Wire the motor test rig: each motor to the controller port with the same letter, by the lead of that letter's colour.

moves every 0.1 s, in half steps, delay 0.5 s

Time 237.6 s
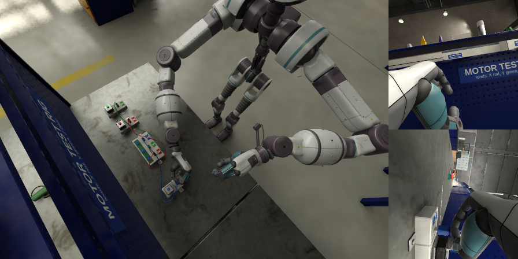C567 R499754277465542416586481454000t524552633i528567637m509556579e483706443 L536675283425565487546565560018t524468633i525415635m509445593e704666312

hold
hold
R501506498505500497500
R501504498511500493500
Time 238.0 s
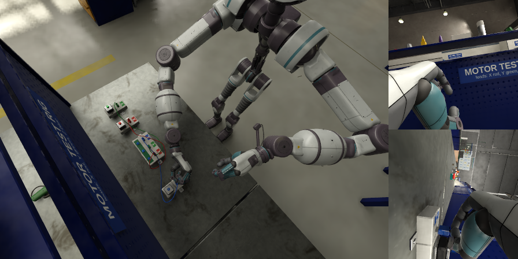C567 R499755278463542417587483453000t524552633i528567637m509556579e482704442 L536675283425565487546565560018t524468633i525415635m509445593e704666313

R501502498513500493500
R500502500516500493500
R500502500516500493500
R499502502515500491500
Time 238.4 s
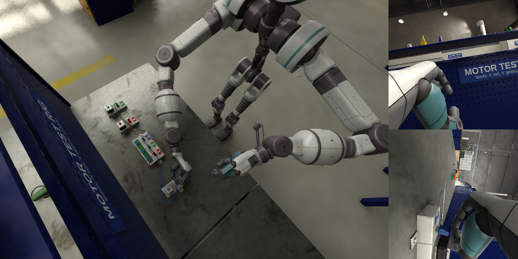C567 R499755277463543417587484453000t524552633i528567637m509556579e482703442 L536675283425565487546565560018t524469633i525415635m509445593e704666312

hold
R497504500
R498504499503500500500
hold
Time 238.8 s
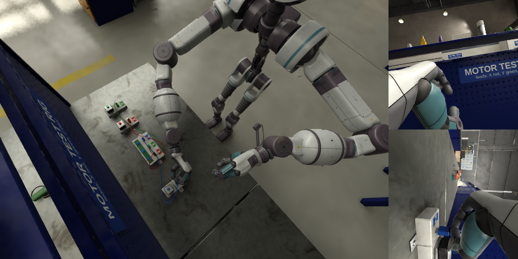C567 R499755278466551421586484452000t524552633i528567637m509556579e479692438 L536675283425565487546565560018t524469633i525415635m509445593e704666312

hold
hold
hold
R502506501
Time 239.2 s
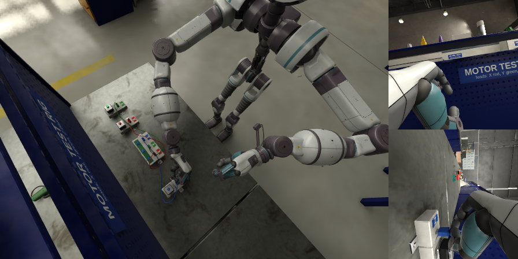C567 R500755278468557424586483451000t524552633i528567637m509556579e479686435 L536675283425565487546565560018t524469633i525415635m509445593e704666312

R503508503
R502510501
R502512501
R500514500
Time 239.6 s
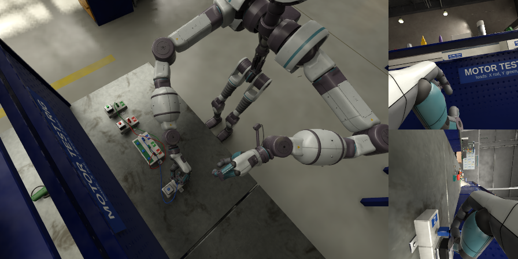C567 R499755278468558425586484451000t524552633i528567637m509556579e479685434 L536675283425565487546565560018t524469633i525415635m509445593e704666312

R498516499
R498516499
hold
hold
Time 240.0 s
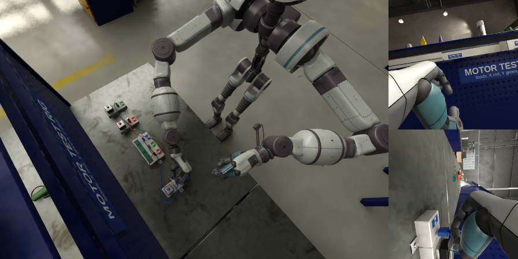C567 R500755278468558425586484451000t524552633i528567637m509556579e478685435 L536675283425565487546565560018t524469633i525415635m509445593e704666313

hold
hold
R494514498
R493512497
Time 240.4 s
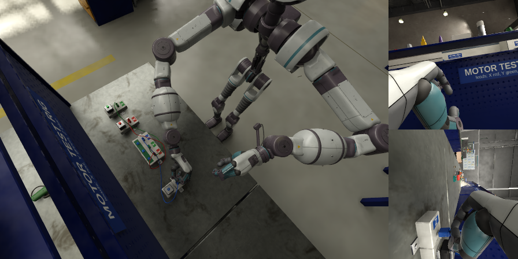C567 R500755279468558425586484451000t524552633i528567637m509556579e479685435 L537675283425565487546565560018t524469633i525415635m509445593e704666313

R491512495
R492512494
R492514494
R495516496
R497518497
